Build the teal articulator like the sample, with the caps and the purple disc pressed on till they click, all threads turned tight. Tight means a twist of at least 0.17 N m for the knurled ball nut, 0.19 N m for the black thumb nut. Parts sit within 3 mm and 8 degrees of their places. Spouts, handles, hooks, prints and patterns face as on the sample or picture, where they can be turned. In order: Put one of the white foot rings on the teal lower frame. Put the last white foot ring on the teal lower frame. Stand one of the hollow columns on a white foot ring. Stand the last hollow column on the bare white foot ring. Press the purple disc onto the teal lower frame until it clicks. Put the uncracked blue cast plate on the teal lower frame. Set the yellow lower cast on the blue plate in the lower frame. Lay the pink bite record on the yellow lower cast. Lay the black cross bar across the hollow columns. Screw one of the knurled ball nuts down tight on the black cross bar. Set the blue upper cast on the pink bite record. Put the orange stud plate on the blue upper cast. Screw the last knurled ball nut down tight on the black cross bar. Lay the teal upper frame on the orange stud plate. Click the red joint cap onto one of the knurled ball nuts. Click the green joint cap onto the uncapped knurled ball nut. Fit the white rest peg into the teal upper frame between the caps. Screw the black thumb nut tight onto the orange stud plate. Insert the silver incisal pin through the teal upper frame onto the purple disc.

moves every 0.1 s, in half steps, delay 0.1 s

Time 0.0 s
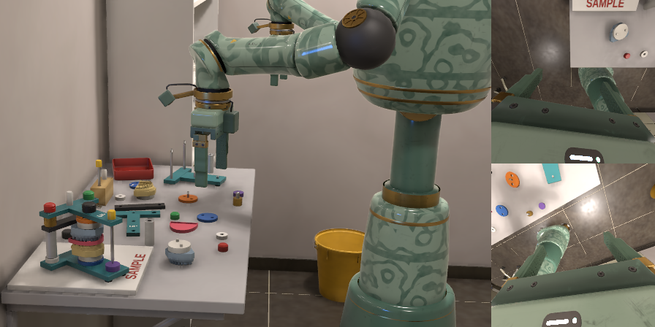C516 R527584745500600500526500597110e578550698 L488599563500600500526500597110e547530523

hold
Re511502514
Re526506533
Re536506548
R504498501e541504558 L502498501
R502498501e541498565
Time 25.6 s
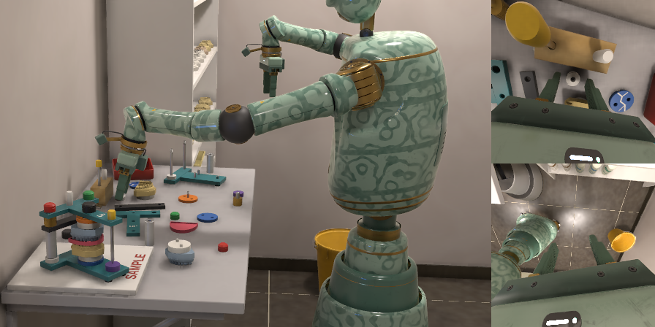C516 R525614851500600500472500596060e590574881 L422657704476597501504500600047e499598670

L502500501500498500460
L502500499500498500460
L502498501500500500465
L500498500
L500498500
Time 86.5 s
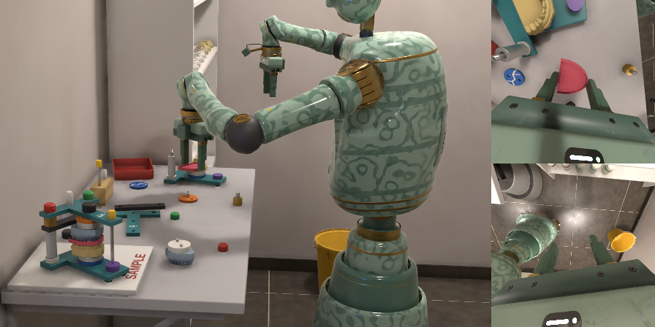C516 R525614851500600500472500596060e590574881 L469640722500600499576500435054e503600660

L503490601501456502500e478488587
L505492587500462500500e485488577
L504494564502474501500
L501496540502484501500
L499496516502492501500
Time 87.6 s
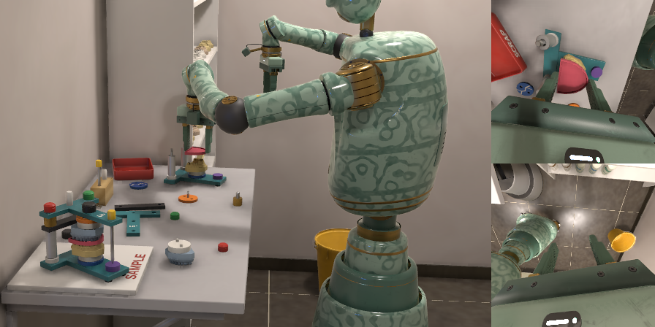C516 R525614851500600500472500596060e590574881 L470637750500600500595500470054e496595684

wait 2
L500512500500502500500
L501524498500506500500
L501524498
L500520500
L502514501
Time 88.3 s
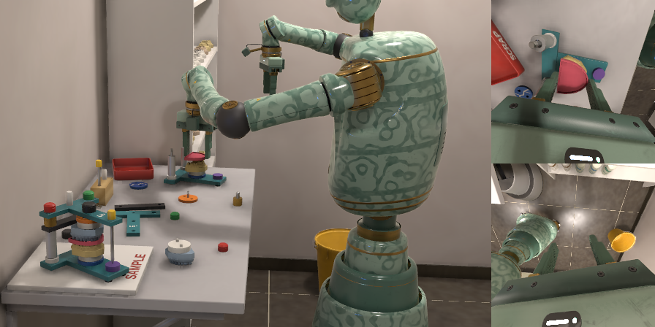C516 R525614851500600500472500596060e590574881 L470642750500600500595500468054e497598684

L502510501
hold
hold
hold
L501500498500500500513
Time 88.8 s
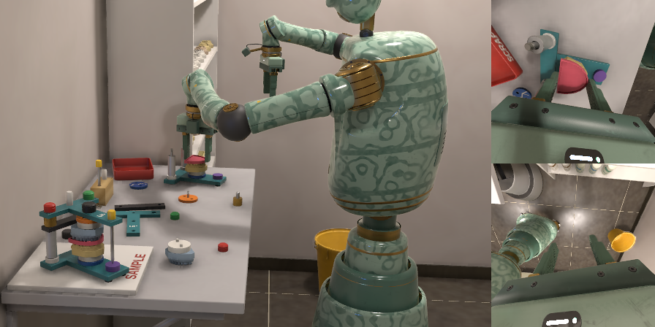C516 R525614851500600500472500596060e590574881 L470644750500600500595500468054e498600684

hold
hold
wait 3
L500480500
L499458496500502500497
L489440476500512500500
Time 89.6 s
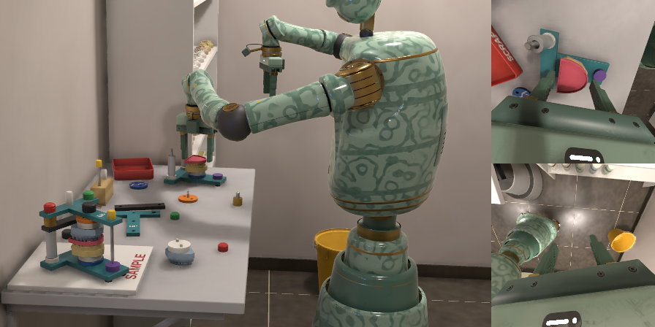C516 R525614851500600500472500596060e590574881 L470642750500600500595500468067e497599684

L475436451500524500497
L463450428500532500500
L457472414500538500497
L454498411500542500500e512520452
L454518411498542499497e516534459
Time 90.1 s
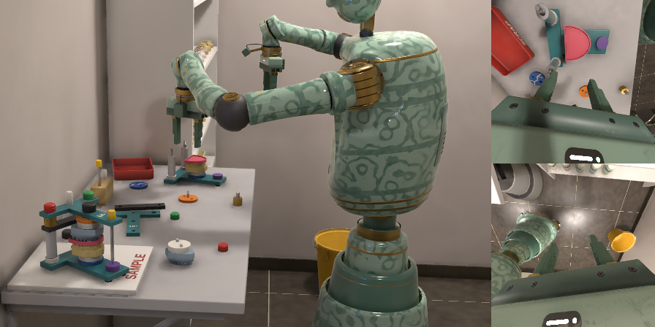C516 R525614851500600500472500596060e590574881 L462629735500600501584500446057e497592673

L455532413498540499500e519538464
L456540416499540502497
L457542414499540502500
L456542416500540500497
L456542416499538502500
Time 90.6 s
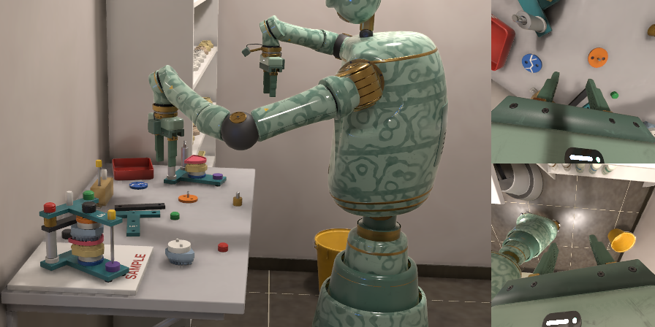C516 R525614851500600500472500596060e590574881 L450638711500600500558500418051e502602664

L458542418499538502497
L462536426499534502500
L468530438499530502497
L477522458499522502500
L485514475499512502497
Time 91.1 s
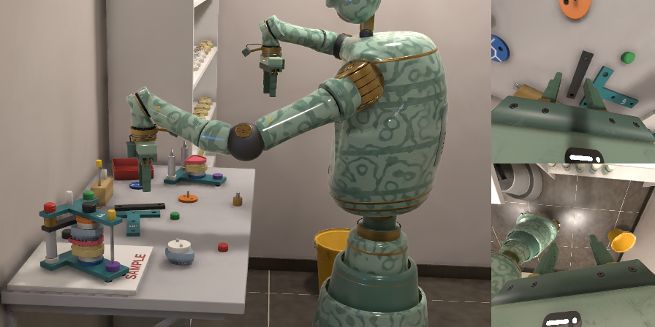C516 R525614851500600500472500596060e590574881 L439648690501600501528500404042e504607662

L493506489499506502500
L499500498499502502497
hold
L500498500500500500497
hold
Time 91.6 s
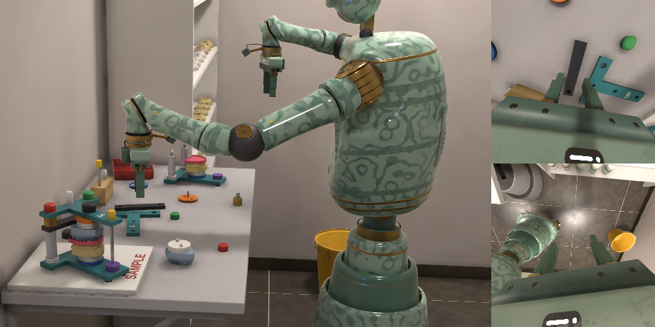C516 R525614851500600500472500596060e590574881 L437650687500600500521500402036e505607662

hold
hold
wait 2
L502512501
L502524499
L501530498
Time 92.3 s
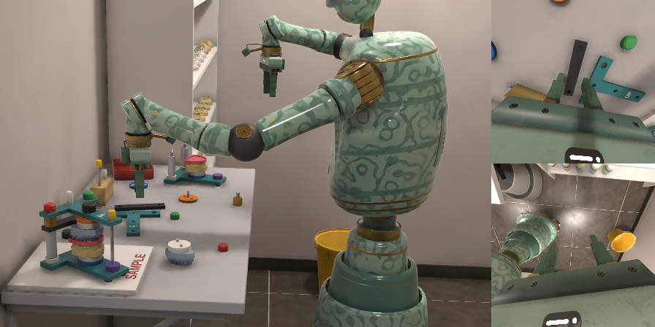C516 R525614851500600500472500596060e590574881 L437651687500600500521500402033e505607662

L501532498
L501528498
L500518500
hold
hold
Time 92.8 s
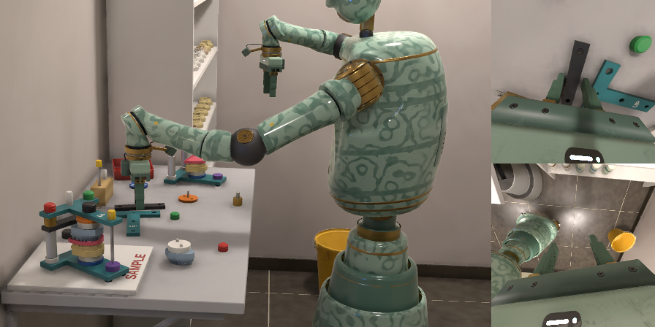C516 R525614851500600500472500596060e590574881 L437659687500600500521500402033e506610663

L502500501499500502466
hold
hold
L501498498
hold
hold
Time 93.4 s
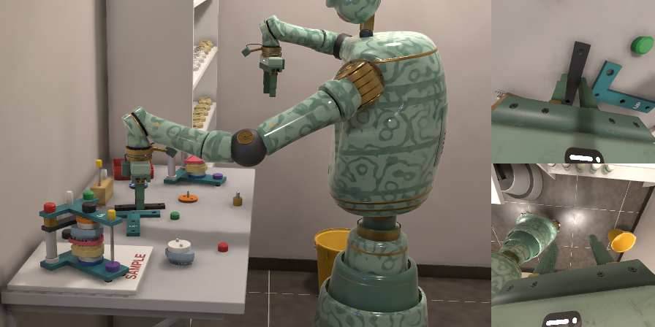C516 R525614851500600500472500596060e590574881 L437659687499600500521500402022e506610663

hold
L501486504500498500500
L505474512500496500500
L511462533500486500500
L517454555501474498500
L520446573501466498500
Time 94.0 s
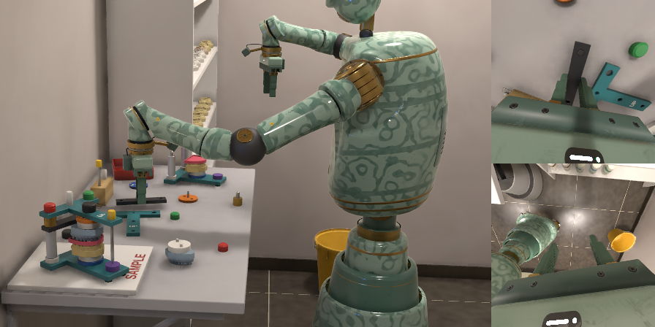C516 R525614851500600500472500596060e590574881 L438654690499600500526500404022e505609663

L523444582500464500500
L525442585500464500500
L525440585501462498500
L525440585501462498500
L525444583501462498500
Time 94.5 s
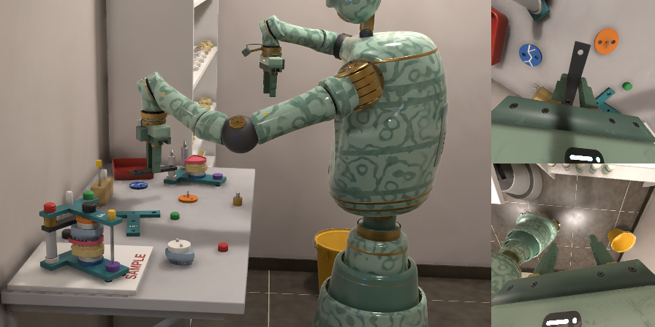C516 R525614851500600500472500596060e590574881 L444639712499600500557500418022e500603670

L526452587500460500500
L527462592500458500500e485468556
L528478596500456500500
L528490596500456500500
L524494587502460501500
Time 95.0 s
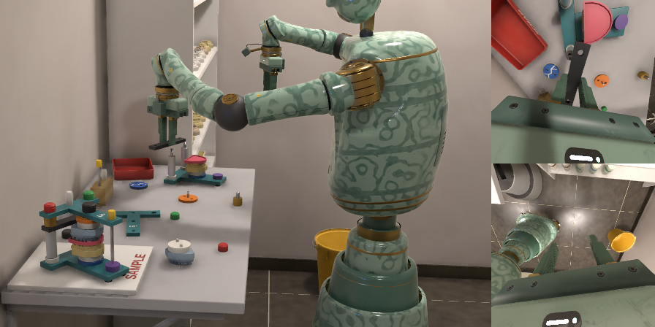C516 R525614851500600500472500596060e590574881 L451628736500600499584500445022e496593683

L520494573502466501500
L516496551500476500500
L511498533500484500500
L506498514
L501498502
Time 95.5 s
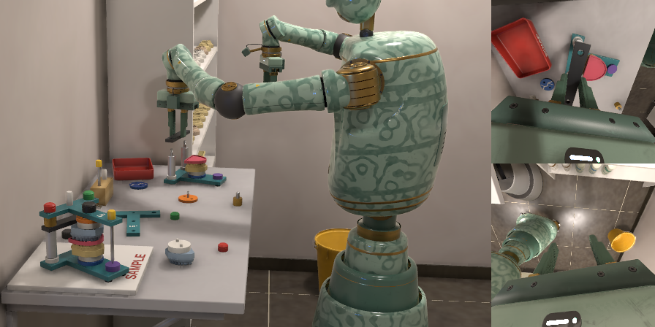C516 R525614851500600500472500596060e590574881 L456627754500600499596500471022e496589696

hold
hold
hold
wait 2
L502512499
L502522499
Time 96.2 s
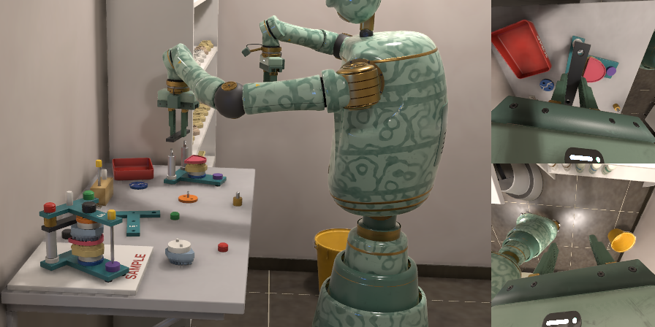C516 R525614851500600500472500596060e590574881 L456627754500600499596500471022e496588696

L501524498500502500500
L501518498
L502514499
L502510501
L500508500
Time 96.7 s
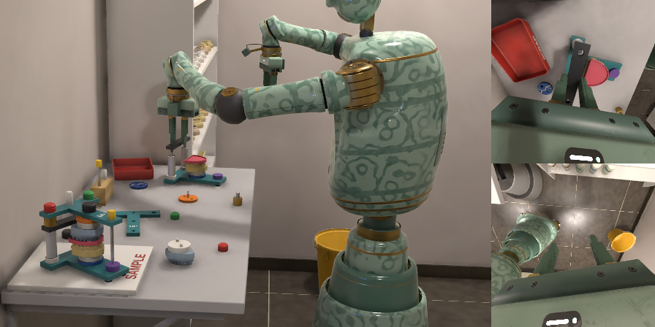C516 R525614851500600500472500596060e590574881 L456633754500600499595500470022e496592696

L500508500
hold
L502500499
hold
hold
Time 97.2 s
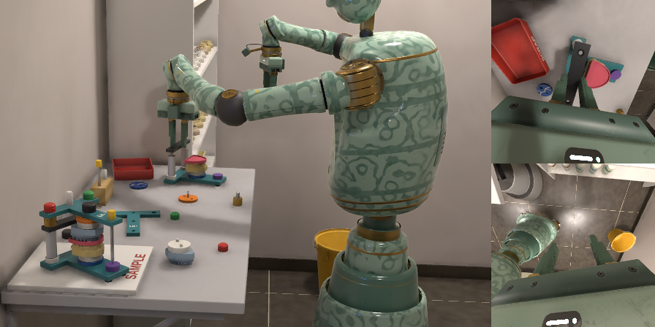C516 R525614851500600500472500596060e590574881 L456635754500600499595500470022e496593696

L500508500
L500516500
L502516501
L502508501
L501504498
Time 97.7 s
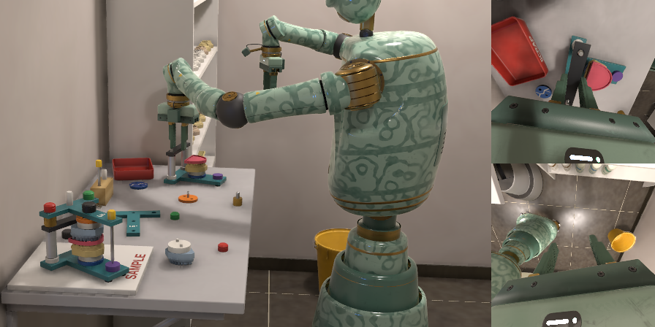C516 R525614851500600500472500596060e590574881 L456638754500600499595500470022e497595696

hold
hold
L501502498500500500513
hold
L502500501
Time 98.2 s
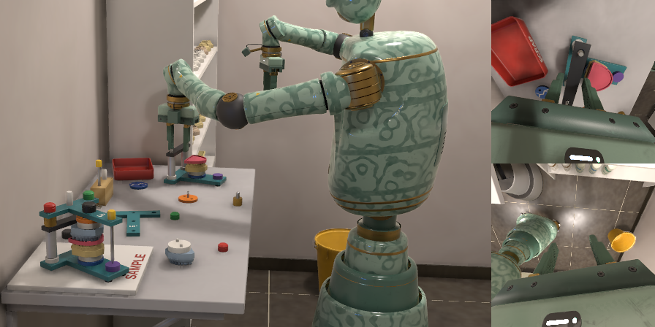C516 R525614851500600500472500596060e590574881 L456638754500600499595500470035e497595696

L502498501
hold
hold
L501478498
L504458493500496500509
L526454468500476500500
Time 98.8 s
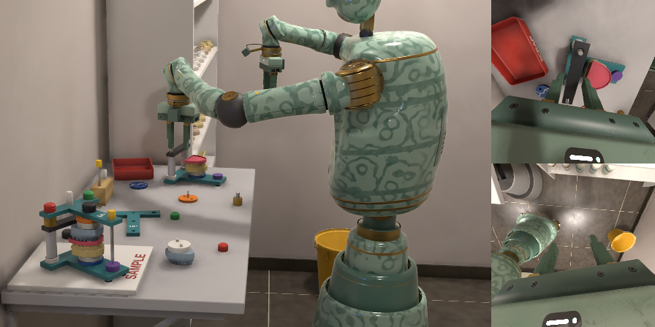C516 R525614851500600500472500596060e590574881 L456635754500600499596500471038e497594696

L550464438500456500500
L564486419501446498500e502492390
L572510413501442498500
L573524416501442498500
L571528415499442498500
